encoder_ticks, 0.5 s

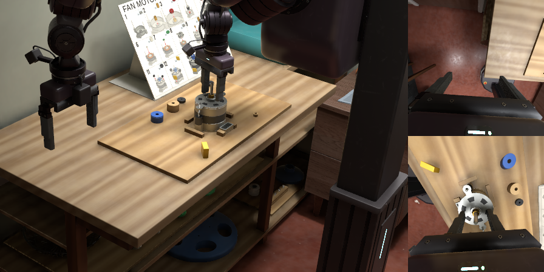R joints 72 44 -103 95 -65 -15 64, 436 -205 113, 0 0 -100, 96 -27 0, 50. L joints -38 127 8 115 -46 12 136, 401 369 251, 0 0 -100, 0 -100 0, 110. Torso joints 852. Base. Camera -479 1218 953, 47 -72 -50, -82 -57 6
2865,2550,875,3126,1307,1878,2779,50,1614,3498,2136,3359,1527,2183,3592,110,852,0,0,2048

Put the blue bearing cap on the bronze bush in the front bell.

2899,2454,876,3020,1283,1928,2780,50,1615,3498,2136,3358,1526,2185,3592,110,851,0,0,2048
